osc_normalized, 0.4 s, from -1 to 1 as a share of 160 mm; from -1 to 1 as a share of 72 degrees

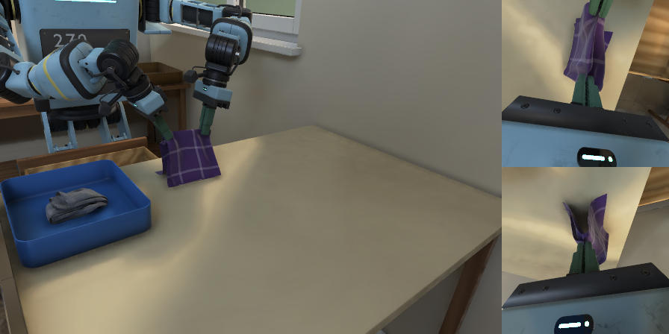R 572 42 929, 2 48 -88, -100 0 -2, 2. L 567 151 921, 0 -24 -97, -100 1 0, 3. Base. Camera 1366 -308 1246, -71 56 -42, 59 80 5

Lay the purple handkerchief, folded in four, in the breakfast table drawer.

[-0.246, -0.067, 0.312, -0.001, 0.004, 0.003, 1.00, -0.246, -0.061, 0.315, 0.000, 0.001, 0.004, 0.90, 0.000, 0.000, 0.000]
